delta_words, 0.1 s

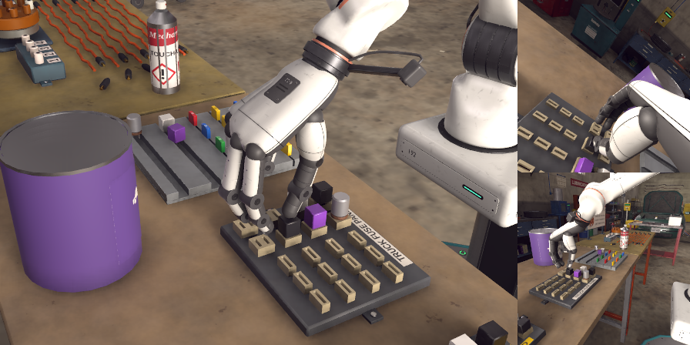R 32 476 686, 1 100 0, -87 1 -50, 23, tips 20 45 175, 33 89 178, 9 89 178, -14 57 94, -30 55 85. Base. Camera 532, 1 52 85, 100 -2 0

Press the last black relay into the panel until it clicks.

R left 2 down 11 away 4 tipleft 1 open 3t502497503i500500500m500500500r500500500l500501499 B500500500
